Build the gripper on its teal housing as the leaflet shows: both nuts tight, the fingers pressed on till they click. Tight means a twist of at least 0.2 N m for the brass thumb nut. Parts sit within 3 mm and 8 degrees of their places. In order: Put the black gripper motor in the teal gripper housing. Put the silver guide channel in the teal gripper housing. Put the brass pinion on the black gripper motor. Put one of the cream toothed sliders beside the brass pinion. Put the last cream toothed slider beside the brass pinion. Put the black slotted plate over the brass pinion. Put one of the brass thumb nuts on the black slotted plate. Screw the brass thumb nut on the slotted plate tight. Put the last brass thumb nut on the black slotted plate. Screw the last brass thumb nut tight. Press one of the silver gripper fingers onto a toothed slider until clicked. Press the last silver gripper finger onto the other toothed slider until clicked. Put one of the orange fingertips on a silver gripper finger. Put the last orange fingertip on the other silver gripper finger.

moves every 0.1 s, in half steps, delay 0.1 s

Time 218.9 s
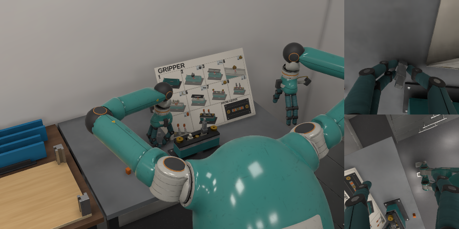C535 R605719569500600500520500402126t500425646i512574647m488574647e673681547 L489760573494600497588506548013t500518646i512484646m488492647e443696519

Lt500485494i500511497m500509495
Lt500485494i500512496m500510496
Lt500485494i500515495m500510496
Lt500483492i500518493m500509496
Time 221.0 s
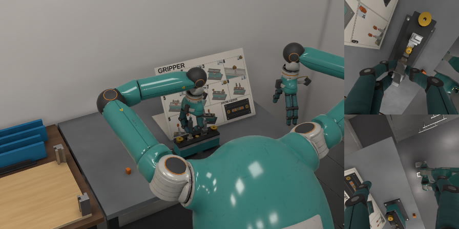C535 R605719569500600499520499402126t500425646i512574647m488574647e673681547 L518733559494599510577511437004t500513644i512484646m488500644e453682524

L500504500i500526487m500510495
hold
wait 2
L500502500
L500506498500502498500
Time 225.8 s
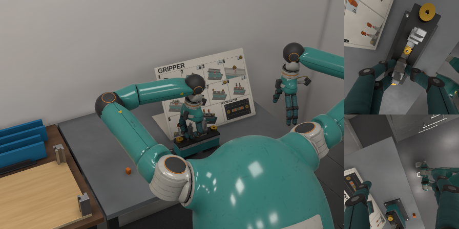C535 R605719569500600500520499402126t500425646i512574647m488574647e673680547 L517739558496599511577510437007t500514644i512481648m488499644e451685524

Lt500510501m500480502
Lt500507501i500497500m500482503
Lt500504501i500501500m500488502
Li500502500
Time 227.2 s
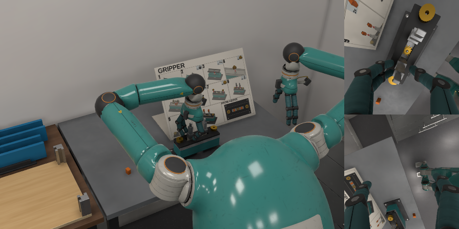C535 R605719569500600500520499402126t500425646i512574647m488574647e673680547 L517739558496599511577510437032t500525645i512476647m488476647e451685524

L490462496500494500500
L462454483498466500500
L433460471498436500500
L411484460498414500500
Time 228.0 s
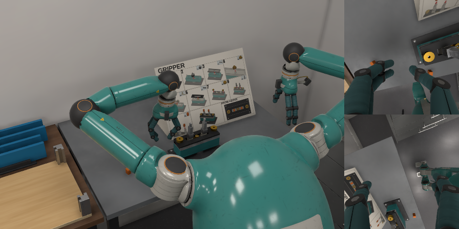C535 R605719569500600499520499402126t500425646i512574647m488574647e673680547 L490733546492600502598508521032t500525645i512476647m488476647e436679505

L399528454498400498500
L403536456498400498500
L413548462498408498500
L437558473500442498500e481514436
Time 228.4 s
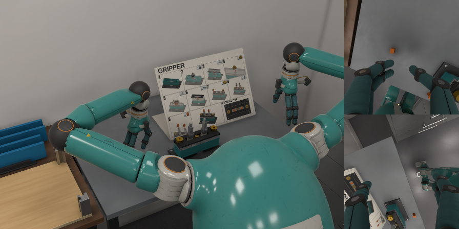C535 R605719569500600500520500402126t500425646i512574647m488574647e673680547 L468740536496600495557507582032t500525645i512476647m488476647e425683484

L462560483500478500500e491512466
L482542492e496508488
L494522498
L500508500
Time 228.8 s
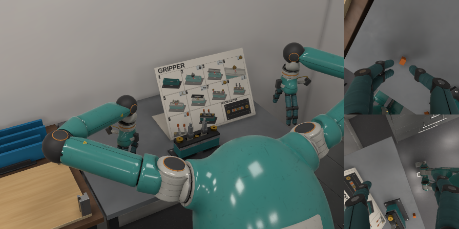C535 R605719569500600500520500402126t500425646i512574647m488574647e673680547 L461751533497600494542507591032t500525645i512476647m488476647e422686474

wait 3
L500500500
hold
hold
L500512500
L500526500500498498500
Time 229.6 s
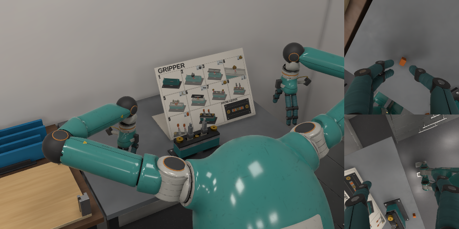C535 R605719569500600500520499402126t500425646i512574647m488574647e673680547 L461751533497600494542507591032t500525645i512476647m488476647e422686474

L500536500
L500538500
L500528500
L502514500
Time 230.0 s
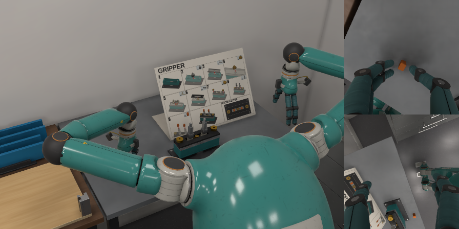C535 R605719569500600500520499402126t500425646i512574647m488574647e673680547 L461758533498600494541506591032t500525645i512476647m488476647e421688475

hold
L500502500
hold
hold
hold
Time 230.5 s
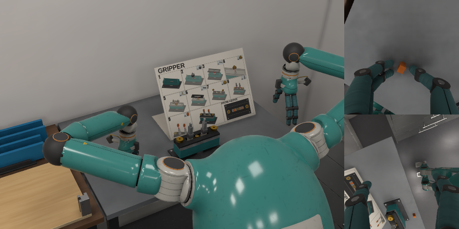C535 R605719569500600500520500402126t500425646i512574647m488574647e673680547 L461760533498600494541506591032t500525645i512476647m488476647e421689476

Lt500495500i500505500m500505500
L498500502
Lt500495500i500505500m500505500
L500500500t500495500i500506500m500505500
Lt500495500i500505500m500505500
Lt500495500i500505500m500505500
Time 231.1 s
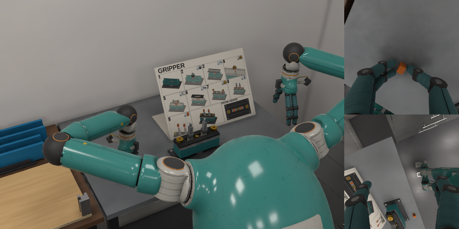C535 R605719569500600500520499402126t500425646i512574647m488574647e673680547 L461760533498600494541506591021t500519645i512481647m488481647e421689476

Lt500495500i500506500m500505500
Lt500495500i500506500m500505500
Lt500495500i500506500m500505500
Lt500500499i500501500m500505500
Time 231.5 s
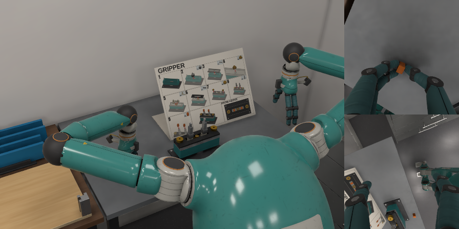C535 R605719569500600500520499402126t500425646i512574647m488574647e673680547 L461760533498600494541506591010t500514646i512487647m488487647e421689476

Lt500501500m500505500
Lm500505500
Lt500499500i500503499m500503500
Lt500495498i500505498m500501499
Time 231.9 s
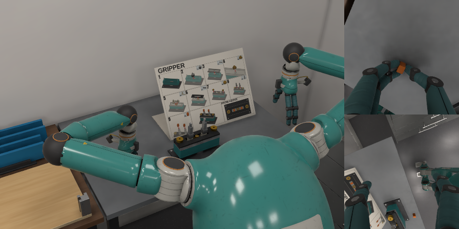C535 R605719569500600500520499402126t500425646i512574647m488574647e673680547 L461760533498600494541506591008t500514646i512488647m488492647e421689476

Lt500492497i500507498m500503498
Lt500491496i500507497m500504497
Lt500492497
Li500508497
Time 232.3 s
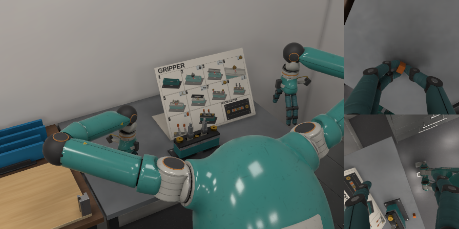C535 R605719569500600500520499402126t500425646i512574647m488574647e673680547 L461760533498600494541506591005t500512645i512489647m488493646e421689476

Lm500503499
hold
hold
L506482502
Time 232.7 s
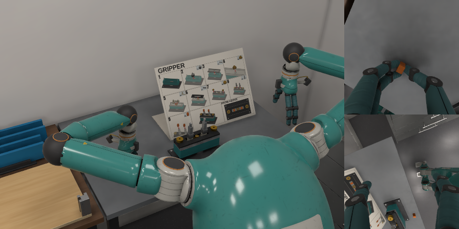C535 R605719569500600500520499402126t500425646i512574647m488574647e673680547 L461760533498600494541506591004t500512645i512489647m488494645e421689476

L516464508500502500500
L540444521500504502500
L563434531500508502500
L581432540502510502500e530472579
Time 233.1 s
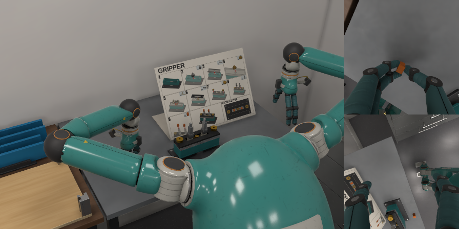C535 R605719569500600500520500402126t500425646i512574647m488574647e673680547 L465753535497600494543506590004t500512645i512489647m488494646e422687479

L591436542500508502500
L593436544500508504500
L593438546500510502500
L595438546502510502500e566466583
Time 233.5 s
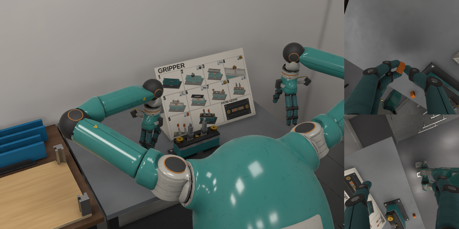C535 R605719569500600500520499402126t500425646i512574647m488574647e673680547 L484739544495600495549507587004t500512645i512489647m488494646e431681498

L595440544502510502500m500501500e574462578
L593440544502510502500e578464570
L591444542502510502500e581468562
L579464536e575478552
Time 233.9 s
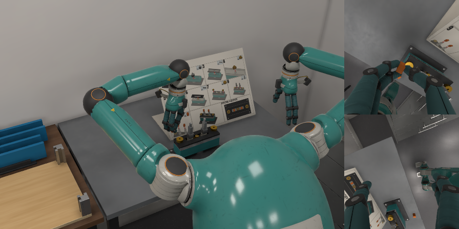C535 R605719569500600500520500402126t500425646i512574647m488574647e673680547 L505725554493600496555507583004t500512645i512489647m488494646e447674516

L563482529500504500500
L538498519t500492497i500509497m500503499
L514506508t500493497
Lm500502499
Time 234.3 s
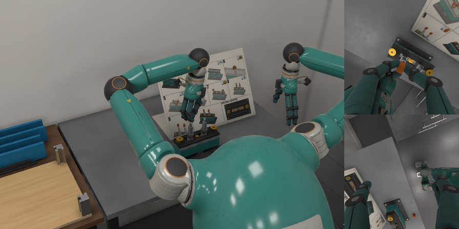C535 R605719569500600499520499402126t500425646i512574647m488574647e673680547 L519720560492600496558508581004t500512645i512489647m488493646e460671525

hold
hold
L500502500
hold
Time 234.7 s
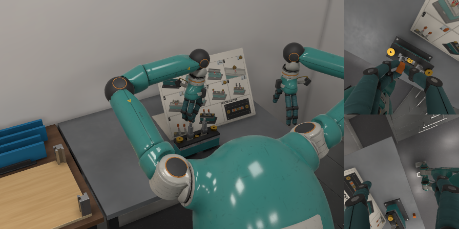C535 R605719569500600500520500402126t500425646i512574647m488574647e673680547 L519721561492600497558507581004t500512645i512489647m488493646e460671525

hold
hold
L500502500500498500500
L502504498498496500500
L502508496496498500500
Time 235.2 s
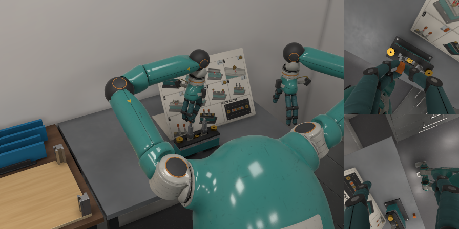C535 R605719569500600500520500402126t500425646i512574647m488574647e673680547 L519721561492600496557508582004t500512645i512489647m488493646e460671525

L502510498
L500510500
L500510500
L500510500
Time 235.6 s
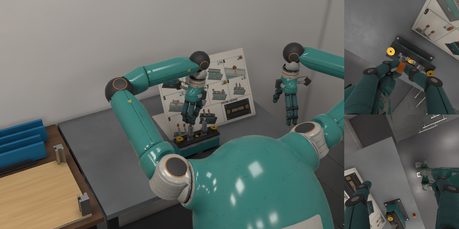C535 R605719569500600500520499402126t500425646i512574647m488574647e673680547 L519723560492600495557509582004t500512645i512489647m488493646e460672525

L500510500
L500512500
L500512500
L500510500
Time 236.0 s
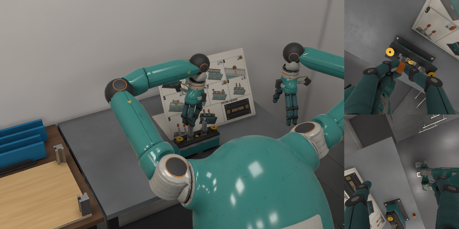C535 R605719569500600500520499402126t500425646i512574647m488574647e673680547 L519726560492600495557509582004t500512645i512489647m488493646e460674526

L502510500
L502508500
hold
L500500500t500493497i500510496
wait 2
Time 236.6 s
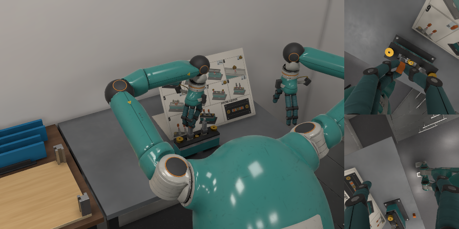C535 R605719569500600500520499402126t500425646i512574647m488574647e673680547 L519727560492600495557509582003t500512645i512489647m488494646e460674526

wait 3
Lt500496499i500505498m500501500
Lt500499500i500501500m500501500
Lt500502500i500498500m500498500
Lt500503500i500497500m500497500
Lt500504500i500496500m500495500
Lt500508500i500492499m500488500
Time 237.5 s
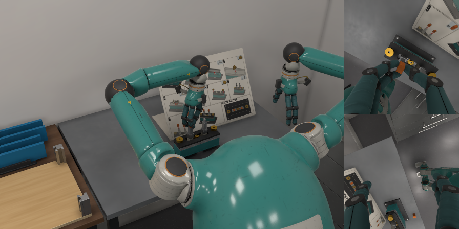C535 R605719569500600500520500402126t500425646i512574647m488574647e673680547 L519727560492600495557509582007t500514645i512486647m488492646e460674526

Lt500506500i500494499
hold
Lm500496501
hold
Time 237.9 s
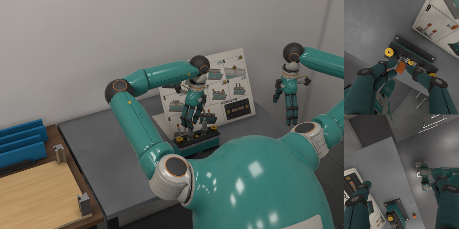C535 R605719569500600500520500402126t500425646i512574647m488574647e673680547 L519727560492600495557509582022t500520645i512480646m488482646e460674526

hold
hold
L500482498t500504500i500497500m500496500
L500468490500502500500
L507474458500512498500m500497500
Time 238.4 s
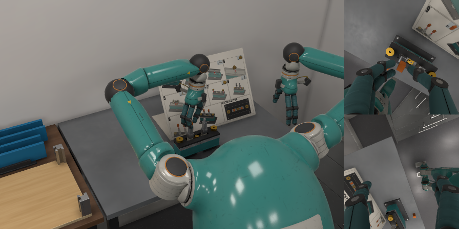C535 R605719569500600499520499402126t500425646i512574647m488574647e673680547 L519724560492600495557509582026t500522645i512479646m488479647e460674526

L512496424500524498500
L514532408498532496500
L514564410498536496500
L512588426498534496500
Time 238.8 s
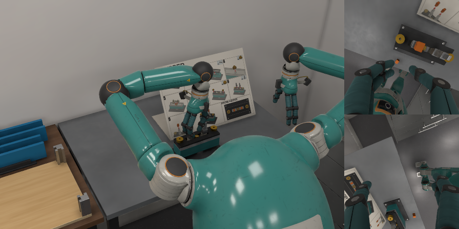C535 R605719569500600500520500402126t500425646i512574647m488574647e673680547 L522727544493600496572508569030t500524645i512477646m488477647e456673523

L509596444498528496500e488546510
L505588468498516496500e494542510
L502572488
L500548498498500500500
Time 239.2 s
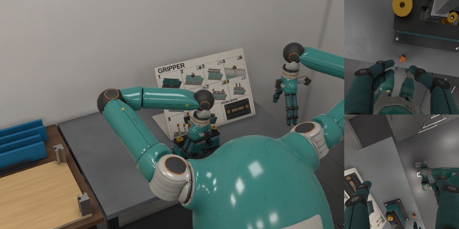C535 R605719569500600500520500402126t500425646i512574647m488574647e673680547 L523747534495600497582506556030t500524645i512477646m488477647e453682524

L500524500
hold
L500502500
hold
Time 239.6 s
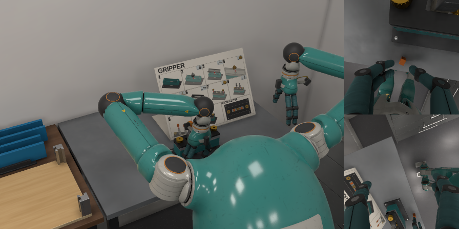C535 R605719569500600500520500402126t500425646i512574647m488574647e673680547 L523752534495600496582507556030t500524645i512477646m488477647e453686526

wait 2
L500512500500496500500
L498526502500494500500
L498534502
L500536500500498500500
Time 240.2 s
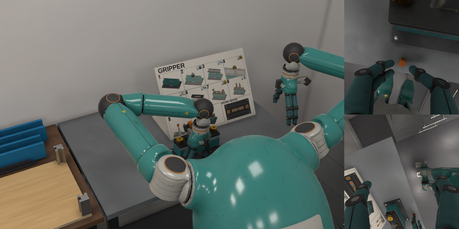C535 R605719569500600500520500402126t500425646i512574647m488574647e673680547 L523754534495600496581507558030t500524645i512477646m488477647e453688526

L502528500
L500514500
hold
L500502500
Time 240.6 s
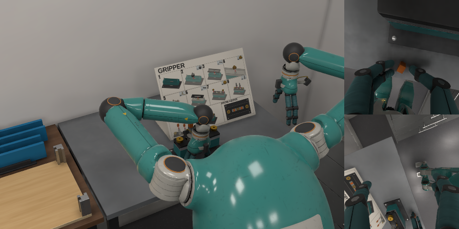C535 R605719569500600500520499402126t500425646i512574647m488574647e673680547 L523760534495600496580507559030t500524645i512477646m488477647e453692527

hold
L500500500
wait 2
Lt500496500i500505500m500506500
hold
Lt500496500
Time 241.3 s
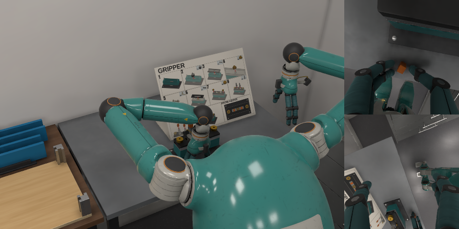C535 R605719569500600500520500402126t500425646i512574647m488574647e673680547 L523760534495600496580507559027t500523645i512479646m488479647e453692527

Lt500496500i500505500m500506500
Lt500496500i500505500m500506500
Lt500496500m500506500
Lt500496500i500505500m500506499
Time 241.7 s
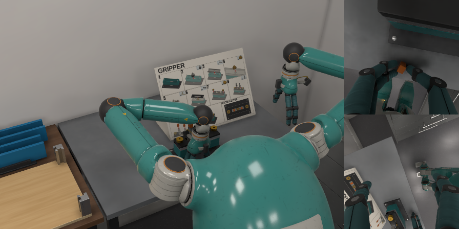C535 R605719569500600500520499402126t500425646i512574647m488574647e673680547 L523760534495600496580507559016t500518645i512484647m488486647e453692527

Lt500496500i500505500m500506499
Lt500496500i500505500m500505500
Lt500496500i500505500m500505500
Lt500501500i500500499m500504500
